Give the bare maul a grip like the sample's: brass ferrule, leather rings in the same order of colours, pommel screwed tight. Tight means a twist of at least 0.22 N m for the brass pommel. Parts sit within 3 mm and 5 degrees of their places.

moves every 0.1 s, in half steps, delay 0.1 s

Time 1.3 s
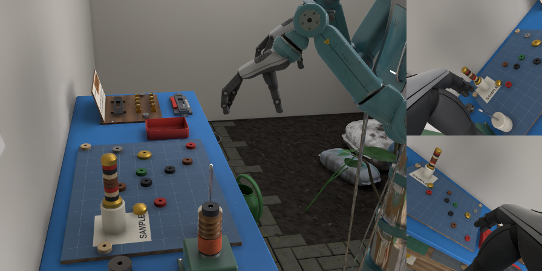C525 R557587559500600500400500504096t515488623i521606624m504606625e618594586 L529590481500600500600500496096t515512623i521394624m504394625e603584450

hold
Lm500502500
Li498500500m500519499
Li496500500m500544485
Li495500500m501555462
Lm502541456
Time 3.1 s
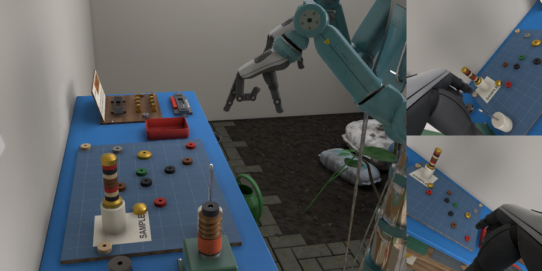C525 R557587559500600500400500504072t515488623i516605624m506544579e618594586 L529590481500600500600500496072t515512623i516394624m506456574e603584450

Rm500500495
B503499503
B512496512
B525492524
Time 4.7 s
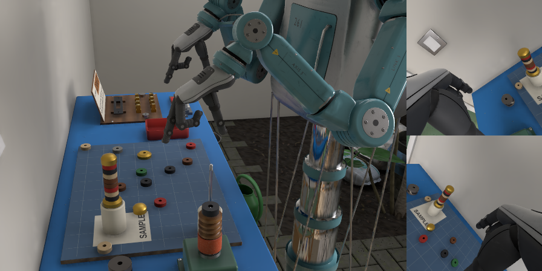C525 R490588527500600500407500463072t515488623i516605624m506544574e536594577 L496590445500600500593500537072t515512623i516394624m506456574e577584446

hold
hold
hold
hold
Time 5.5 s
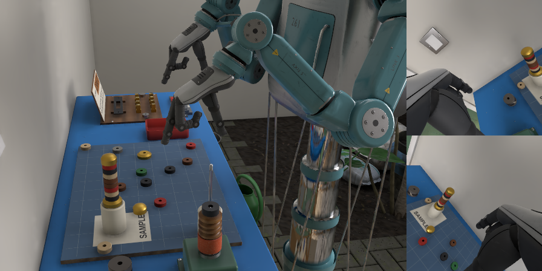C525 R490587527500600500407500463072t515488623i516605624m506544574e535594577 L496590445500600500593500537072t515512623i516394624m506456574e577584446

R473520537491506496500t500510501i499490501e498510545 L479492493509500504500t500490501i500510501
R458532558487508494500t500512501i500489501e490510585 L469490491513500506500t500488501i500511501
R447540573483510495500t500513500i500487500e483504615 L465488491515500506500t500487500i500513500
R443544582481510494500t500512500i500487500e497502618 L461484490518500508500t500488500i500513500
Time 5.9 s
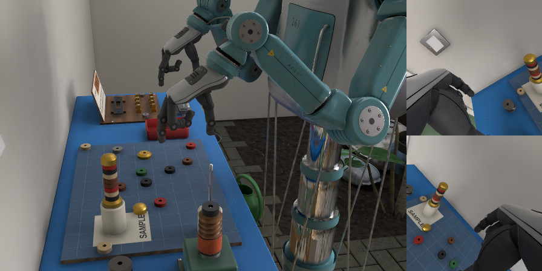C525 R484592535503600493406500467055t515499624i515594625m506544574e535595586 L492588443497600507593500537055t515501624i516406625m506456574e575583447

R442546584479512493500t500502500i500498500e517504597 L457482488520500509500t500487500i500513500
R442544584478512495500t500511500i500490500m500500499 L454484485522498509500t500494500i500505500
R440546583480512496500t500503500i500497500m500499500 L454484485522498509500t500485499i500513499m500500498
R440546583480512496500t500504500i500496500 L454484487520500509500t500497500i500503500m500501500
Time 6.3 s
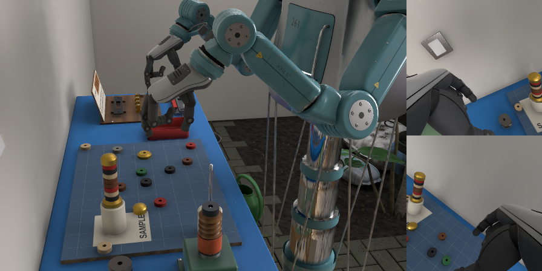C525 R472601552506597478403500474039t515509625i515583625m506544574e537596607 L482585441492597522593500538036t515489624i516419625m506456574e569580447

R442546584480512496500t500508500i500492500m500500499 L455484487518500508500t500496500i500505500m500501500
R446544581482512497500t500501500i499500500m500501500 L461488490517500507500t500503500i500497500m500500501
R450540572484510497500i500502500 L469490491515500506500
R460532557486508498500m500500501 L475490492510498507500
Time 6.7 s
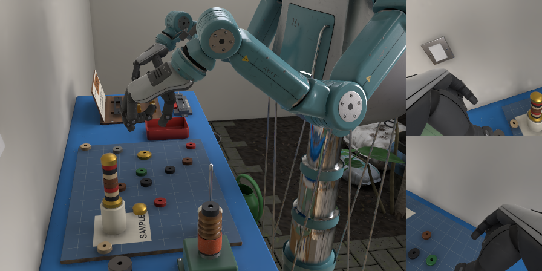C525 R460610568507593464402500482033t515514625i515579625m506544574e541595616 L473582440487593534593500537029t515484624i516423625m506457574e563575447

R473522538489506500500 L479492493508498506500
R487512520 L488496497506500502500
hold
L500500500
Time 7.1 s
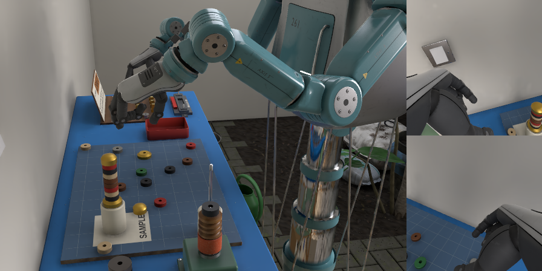C525 R455614575506590458401500486036t515512624i515582625m506544574e542594619 L470580439484591539593500538031t515485624i516422625m506457574e560572447

hold
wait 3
R500506500 L500506500
R500518500e499514506 L500518500e501518498
R500532500e498528510 L500530500e500532496
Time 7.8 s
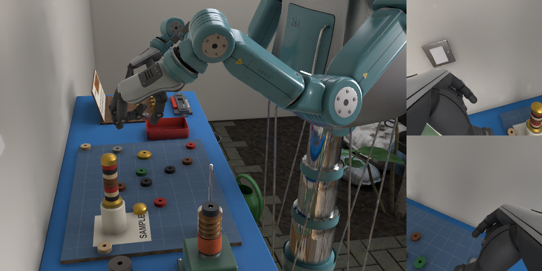C525 R455615575506591458401500486036t515512624i515582625m506544574e542595619 L470581439484591539593500538031t515485624i516422625m506457574e560573447

R500542500e497538512 L500542500e500544496
R498548499e500540511 L498548499e502546496
R500552500e501540509 L500554500e503550497
R500548500e499540508 L500548500e502546496
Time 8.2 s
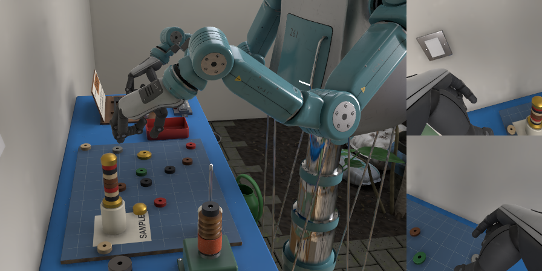C525 R455623575506591458401500486036t515512624i515582625m506544574e542601621 L470589439484591539593500538031t515485624i516422625m506457574e561581447

R500544500e499540508 L501544498e500546496
R500542500e498542506 L501542498e500546496
R500544500e498542506 L500544500e499546497
R500544500e498540506 L500546500e499546497
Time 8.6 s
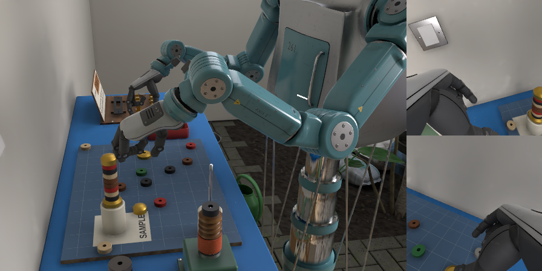C525 R455633575506591458401500486036t515512624i515582625m506544574e542610623 L470599439484591539593500538031t515485624i516422625m506457574e561590446

R500542500e498540506 L500542500e497544497
R500540500e498540506 L500542500e498544495
R500542500e497540507 L500542500e498546495
R500542500e497540507 L500542500e498546495
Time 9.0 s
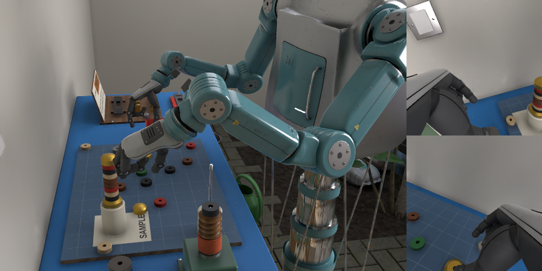C525 R455642575506591458401500486036t515512624i515582625m506544574e542618624 L470608439484591539593500538031t515485624i516422625m506457574e561600445

R500544500e497540507 L500544500e498546495
R500544500e497540507 L500542500e498546495
R500544500e497540507 L500542500e498548495
R500540500e497540507 L500540500e496546494
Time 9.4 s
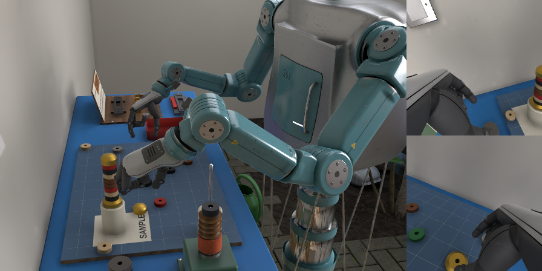C525 R455651575506591458401500486036t515512624i515582625m506544574e541627625 L470617439484591539593500538031t515485624i516422625m506457574e561610444

R500536500e496538509 L500538500e497546492
R500530500e493536512 L500530500e495542491
R500518500e494524513 L500518500e495528491
Re496508509 L500504500
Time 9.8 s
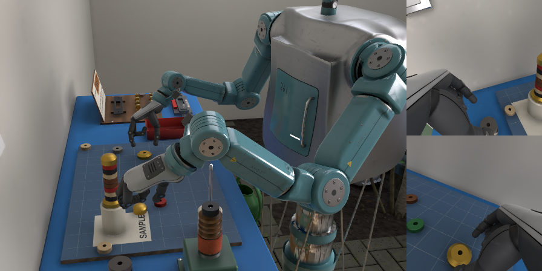C525 R455659575506591458401500486036t515512624i515582625m506544574e540635627 L470625439484591539593500538031t515485624i516422625m506457574e560620443

hold
hold
hold
hold
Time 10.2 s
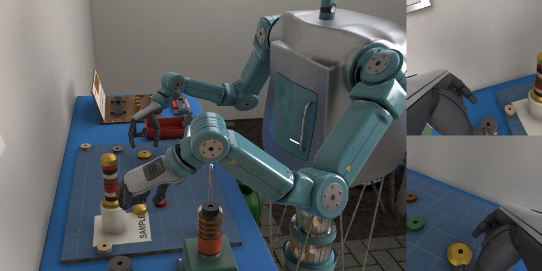C525 R455659575506591458401500486036t515512624i515582625m506544574e540636628 L470625439484591539593500538031t515485624i516422625m506457574e560621442

R500518489t500502500i500499500
R498534480t500506500i500495500
R497534481
R498524490i500495500
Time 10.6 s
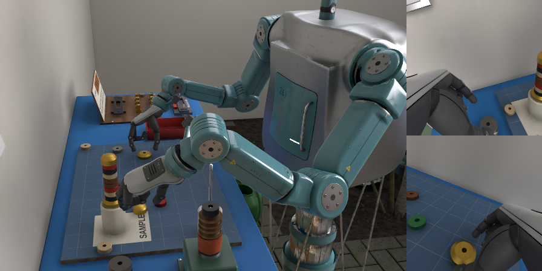C525 R455663573506591458401500486034t515514624i515581625m506544574e540637627 L470625439484591539593500538031t515485624i516422625m506457574e560621442

R501514498t500504500i500495500
R500506500t500499500i500495500
Ri500495500
Rt499503500i500497500
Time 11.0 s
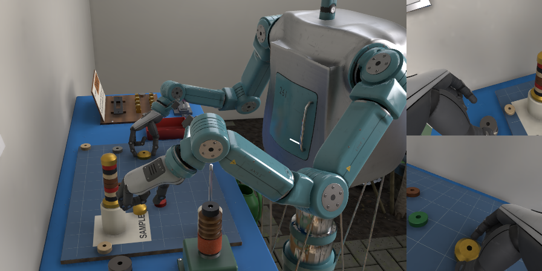C525 R455665572506591458401500486028t516516625i515574626m506544574e540637625 L470625439484591539593500538031t515485624i516422625m506457574e560621442

Rt500509499i501494499m500500498
Rt500515498i501490498m500500497
Ri501489498m500500497
Rt500516497i501488497m500500497
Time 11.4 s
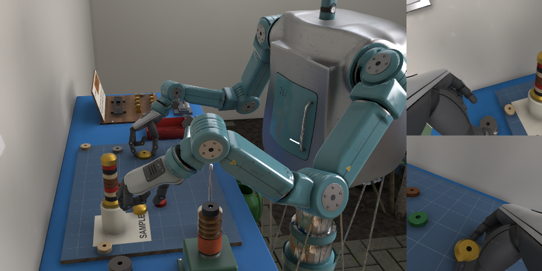C525 R455665572506591458401500486026t516517624i516572625m506544572e540637626 L470625439484591539593500538031t515485624i516422625m506457574e560621442

Rm500500497
R503496493500498500500i501488498m500500497
R511482479500494500500m500500497
R521464457499488502500m500500497
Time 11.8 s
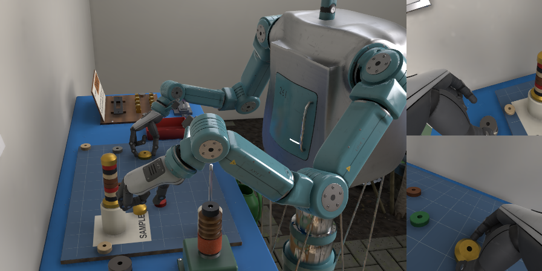C525 R456664570507591458401501484025t515519624i515573625m506544568e540637625 L470625439484591539593500538031t515485624i516422625m506457574e560621442

R529452438499484502500t501510499i501491498m500500497
R533446423500480500500t501508499i501492498m500500497
R535448417500478500500t501510499i501490498m500500497
R537450414500476500500t502512498i501489498m500501498
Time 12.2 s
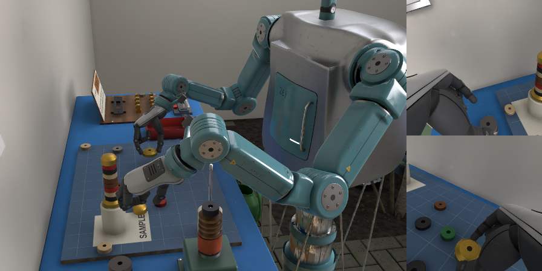C525 R462655557511591460404500473025t515518624i515573625m506544565e537638623 L470625439484591539593500538031t515485624i516422625m506457574e560621442

R538450412498476499500t501513498i501488498
R538450412498478499500t502514498i502486498m500501499
R538452412500478500500
R538454412500476500500
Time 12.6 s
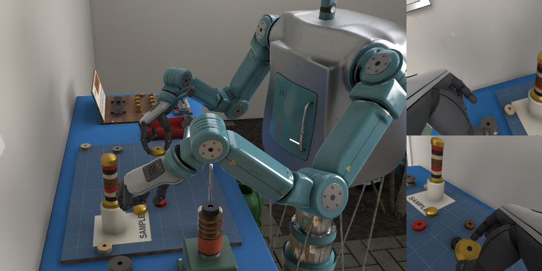C525 R470645539518591462410500457025t516519624i515573626m506545563e529638615 L470625439484591539593500538031t515485624i516422625m506457574e560621442

R538454412500476500500
R538454412498478499500
R539456410498478499500
R539456410500478500500
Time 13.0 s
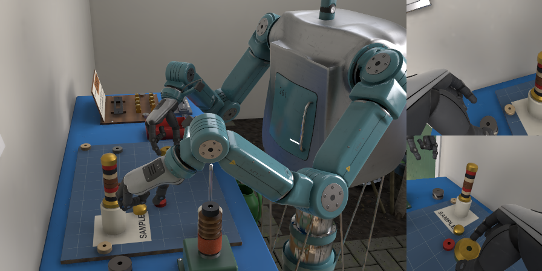C525 R478636521524591465418500443025t516519625i516573626m506545563e519636602 L470625439484591539593500538031t515485624i516422625m506457574e560621442

R539456410500478500500e461474429
R539454410498478499500e447458445
R539456410498476499500e435444459
R539458410500476500500e432434460
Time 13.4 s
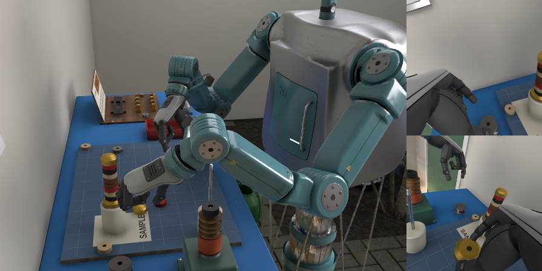C525 R486627502529591470428500431025t516519625i516573626m506545563e511631588 L470625439484591539593500538031t515485624i516422625m506457574e560621442

R539458410500478500500e437428454
R538458412498478499500e446422453
R535462417498480499500e461430449
R530468430498484499500e482452446
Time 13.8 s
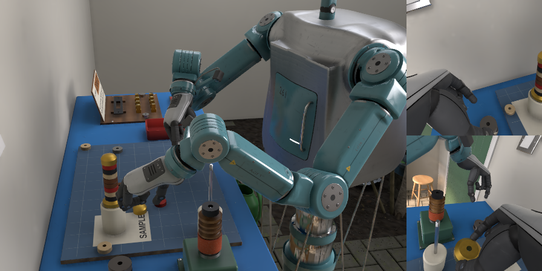C525 R495618482534591476442500419025t516519625i516573626m506545563e496612576 L470625439484591539593500538031t515485624i516422625m506457574e560621442

R523478447498488499500
R514486467498492499500
R506492485
hold
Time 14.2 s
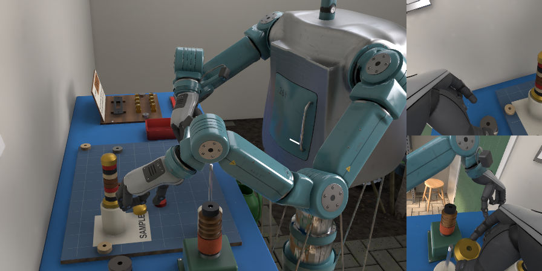C525 R499614474536591478447500415025t516519625i516573626m506545563e496608568 L470625439484591539593500538031t515485624i516422625m506457574e560621442

hold
hold
R515502491
R528502481
R531502478
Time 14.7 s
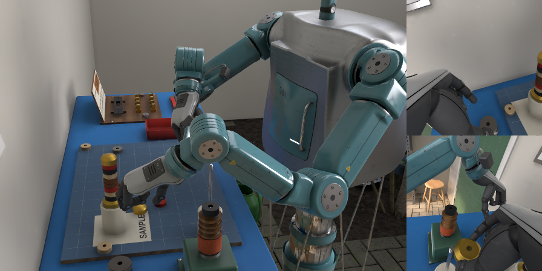C525 R501615473536591478447500415025t516519625i516573626m506545563e496609567 L470625439484591539593500538031t515485624i516422625m506457574e560621442

R524502484
R512506492
R505508498
R500512500
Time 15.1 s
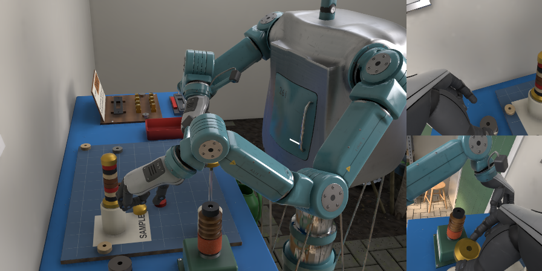C525 R505615470536591478447500415025t516519625i516573626m506545563e498609565 L470625439484591539593500538031t515485624i516422625m506457574e560621442

R500518500
R500532500
R500550500
R500572500
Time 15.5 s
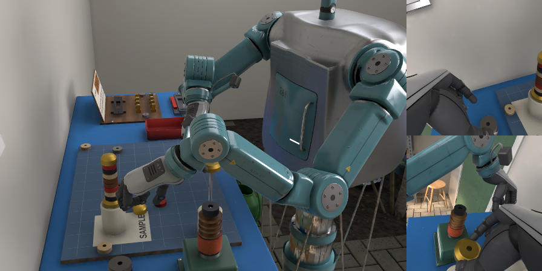C525 R505620470536591477447500415025t516519625i516573626m506545563e499611566 L470625439484591539593500538031t515485624i516422625m506457574e560621442

R499588502
R499594502
R500588500
R500566500
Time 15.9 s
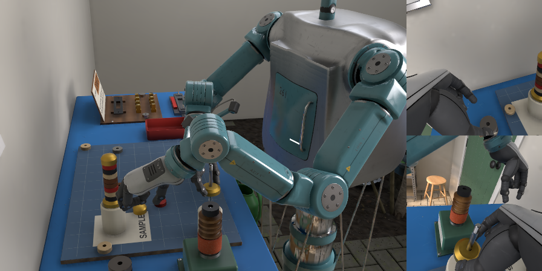C525 R505637470536591478447500415025t516519625i516573626m506545563e503619570 L470625439484591539593500538031t515485624i516422625m506457574e560621442

R499542502
R500518500
R500506500
hold
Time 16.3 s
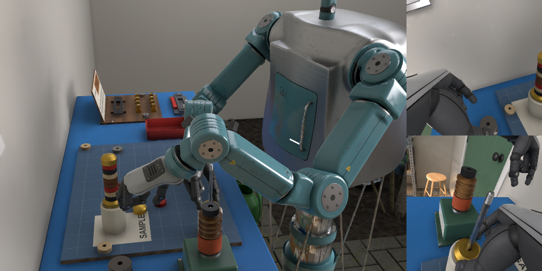C525 R505647470536591477447500415025t516519625i516573626m506545563e506623572 L470625439484591539593500538031t515485624i516422625m506457574e560621442

hold
R500502500t500507499i500493499
Rt499500500i500499500
R500500500t500499500i500501500
R497498503t500499500i500502500
R487502516501506498500t500498500i500502500
R474506530500516500500t500497500i500503500
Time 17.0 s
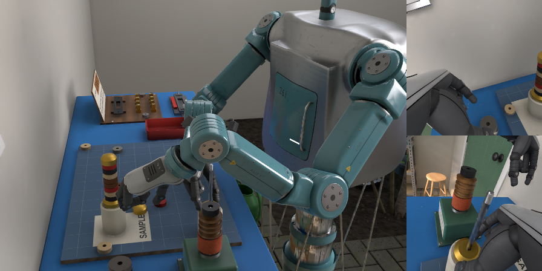C525 R505647471536591477447500415029t516517625i515575626m506545563e506623572 L470625439484591539593500538031t515485624i516422625m506457574e560621442

R461510551500526500500t500492500i501509500m500499504
R452510566500532500500t499494500i500508500m500499506
R447510577500536500500m500500506
R446510579500536500500t499499500i499501500m500500506e506512572
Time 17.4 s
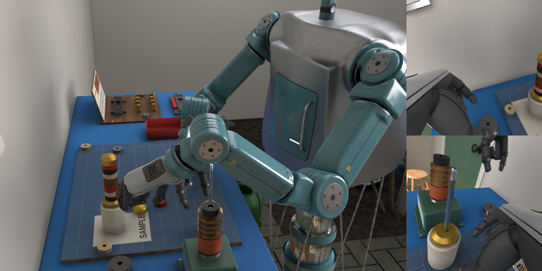C525 R494649484530591470429500430039t516510625i516584626m506544568e506627585 L470625439484591539593500538031t515485624i516422625m506457574e560621442

R448510580500538500500m500500505e507510570
R448510580500538500500m500499504
R450512581500538500500m500500503
R450510581500536500500
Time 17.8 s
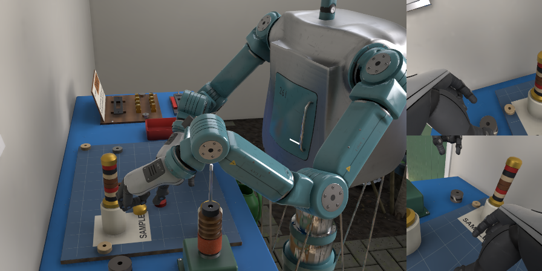C525 R483651500521590462413500452039t515510625i515584626m506543573e509629599 L470625439484591539593500538031t515485624i516422625m506457574e560621442

R450512581502536501500m500500501
R448514580502538501500
R449516578500538500500
R451516579500538500500
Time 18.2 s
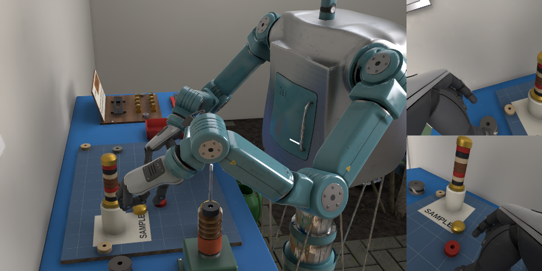C525 R472653517510590458403500476039t515510625i515584626m506544574e513631610 L470625439484591539593500538031t515485624i516422625m506457574e560621442

R453518574500536500500e516496539
R455520564500532500500
R464522548502524501500
R476522531502518501500
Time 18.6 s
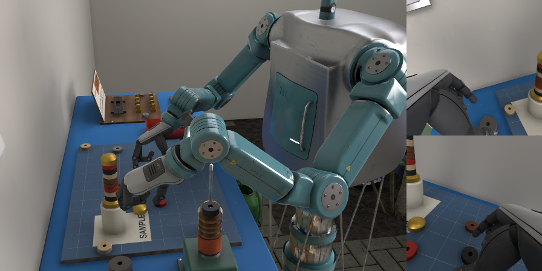C525 R464657529501590457400500497039t515510625i515584626m506544574e516630616 L470625439484591539593500538031t515485624i516422625m506457574e560621442

R487514514500510500500
hold
R500500500
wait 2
Rt500504500i500497500
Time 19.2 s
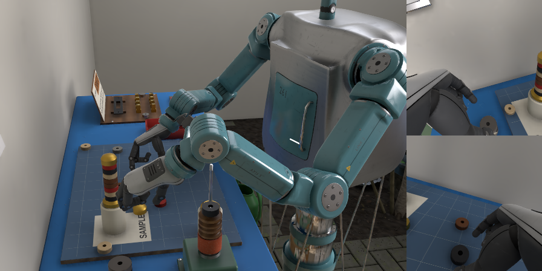C525 R461659532499590457400500503039t515510625i515584626m506544574e517631617 L470625439484591539593500538031t515485624i516422625m506457574e560621442

R501504498
R500518489502500501500
R502530481t500503500i500496500
R501530483t500503500i500495500 L500500500
R501522492t500503500i500494500
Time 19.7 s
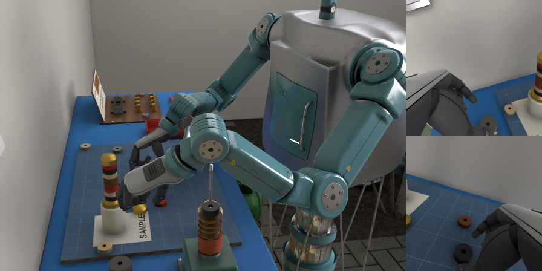C525 R461663530498591458400500503032t515514625i515579626m506544574e518632615 L470625439484591539593500538031t515485624i516422625m506457574e560621442

R501512498t500504500i500494500
Rt500504500i500493500
Rt500505500i500492500
R498502499i500492499
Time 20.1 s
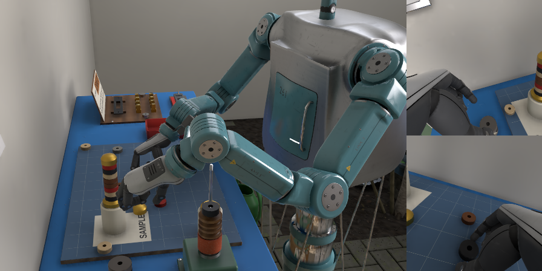C525 R462665529499591458400500503027t515516625i515573626m506543574e519633614 L470625439484591539593500538031t515485624i516422625m506457574e560621442

Rt500506499i500492499
Rt500506499i500493499
Rt500507500i500495500
R501498498t500504499i501498499
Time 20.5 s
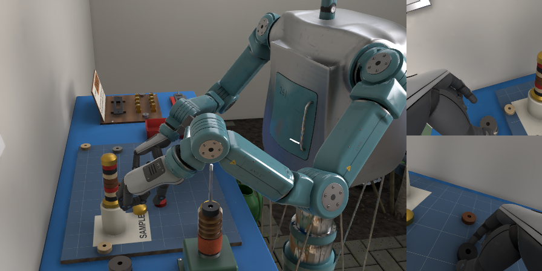C525 R462665529499591458400500503020t515519625i515564625m506543574e519633614 L470625439484591539593500538031t515485624i516422625m506457574e560621442

R507484490500492500500t500510498i501492497m500500498
R515466476500484500500t501514497i502487496m500500497
R526448459500474500500t501508499i501492498m500500497
R537438444500468500500t501506499i501494499m500500497
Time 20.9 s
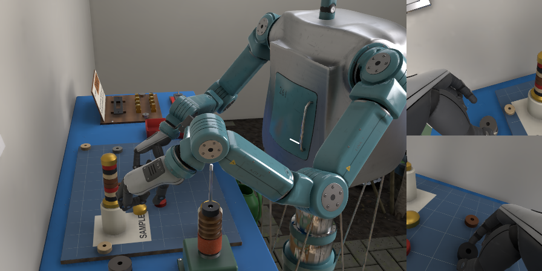C525 R463662527501591458400500498018t515521624i515563625m506544573e517632614 L470625439484591539593500538031t515485624i516422625m506457574e560621442

R540432437500464500500m500500497e461480470
R544432434500462500500m500500497e457478464
R544434432500462500500t500507499i501493498m500500497e460478457
R548434429500462500500i501494498m500500497
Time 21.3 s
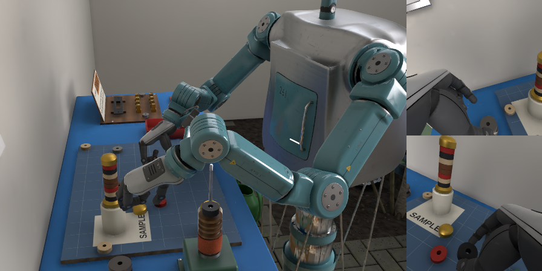C525 R473647513512591460405500470018t515521624i515564625m506544569e508627605 L470625439484591539593500538031t515485624i516422625m506457574e560621442

R548434429500462500500m500500497
R546436428498462499500m500500497
R546438428499462497500
R548440429501462498500m500501498
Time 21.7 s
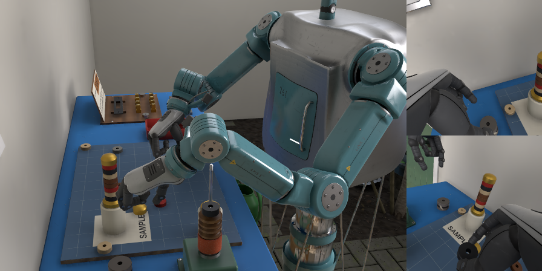C525 R482635500521591464414499449018t515521624i516564625m507544565e503624596 L470625439484591539593500538031t515485624i516422625m506457574e560621442

R549440427500462500500
R549440427498464499500
R545444430500466500500
R543452436500468500500
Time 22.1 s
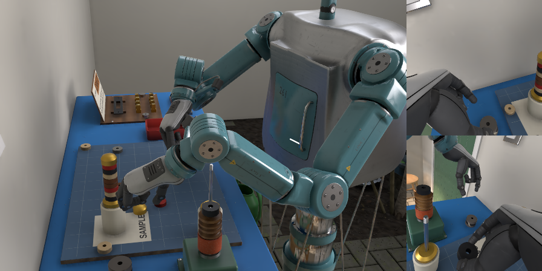C525 R492623485531591471431500427019t515521624i516564625m507545564e498616580 L470625439484591539593500538031t515485624i516422625m506457574e560621442

R535464448498474499500
R525476463498482499500
R512488481
hold
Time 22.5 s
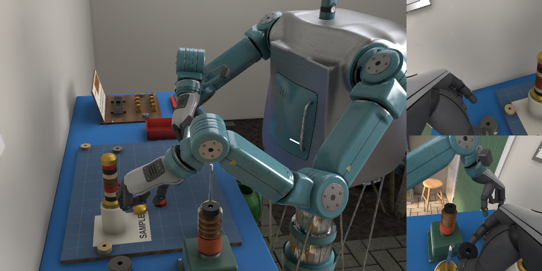C525 R500615474536591478446500416019t515521624i516564625m507545563e497610568 L470625439484591539593500538031t515485624i516422625m506457574e560621442

hold
hold
R511502489
R522502479t502507499
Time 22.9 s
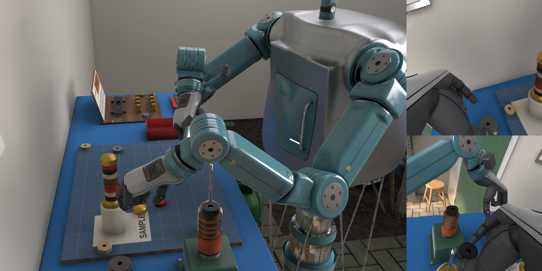C525 R501614473536591477447500415019t515521624i516564625m507545563e497609567 L470625439484591539593500538031t515485624i516422625m506457574e560621442

R525504478
R518506484
R509506493
R503508497
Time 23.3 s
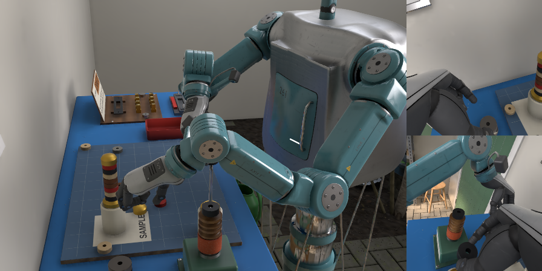C525 R505615469536591478447500415019t516521624i516564625m507545563e498609564 L470625439484591539593500538031t515485624i516422625m506457574e560621442

R500512500
R500520500500498500500
R500530500
R500544500
